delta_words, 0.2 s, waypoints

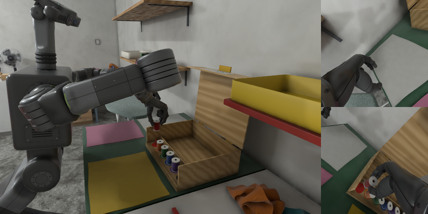R -17 359 843, 0 100 1, 89 0 46, 24, tips 15 25 124, 24 64 126, 7 63 125, -10 43 56, -22 42 51. L -61 384 1189, 0 100 0, -98 0 -20, 49, tips 15 -15 125, 24 -79 125, 6 -79 125, -10 -40 66, -22 -39 60. Base. Camera 492, 0 32 95, 100 1 0

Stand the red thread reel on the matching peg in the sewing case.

R left 5 down 28 near 5 cw 1 close 15t502513497i498491497m500497499r500500500l500500500 L right 0 open 1t500500500i500500500m500500500r500500499l500500500 B500500500
